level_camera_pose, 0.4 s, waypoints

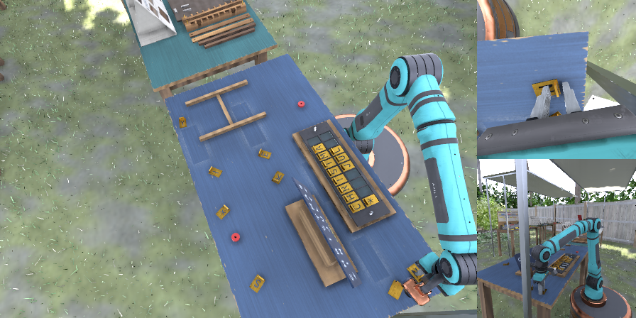R 487 1048 117, 0 100 0, 51 0 -86, 24. Base. Camera 1918, -9 87 49, 99 10 0
R622762279500600500551500414024 B500500500

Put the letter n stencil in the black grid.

R622762279500600500550500413000
